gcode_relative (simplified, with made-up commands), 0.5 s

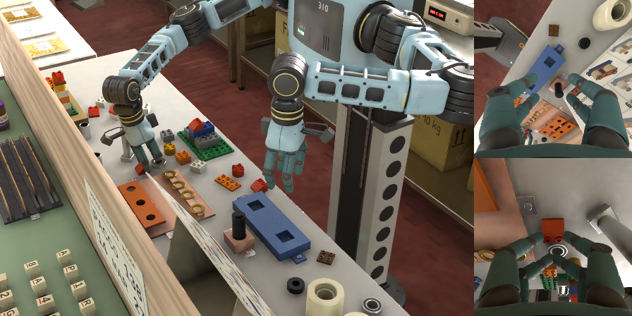R 546 -99 27, -21 1 -98, -4 -100 0, 25, tips 18 -20 130, 19 21 131, -19 5 125, -19 -5 125. L 413 320 194, 0 0 -100, 78 63 -1, 44, tips 19 30 131, 19 -30 131, -19 -30 131, -19 30 131. Base. Camera 954 1110 899, -39 -72 -57, -87 49 -2

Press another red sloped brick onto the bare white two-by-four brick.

T1 G91 G1 X0.3 Y2.2 Z50.9 A-0.1 B-0.1 C-7.8 S9.6
T1 M100 (thumb) -0.1 1.6 0.1
T1 M100 (index) 0.0 -0.9 -1.3
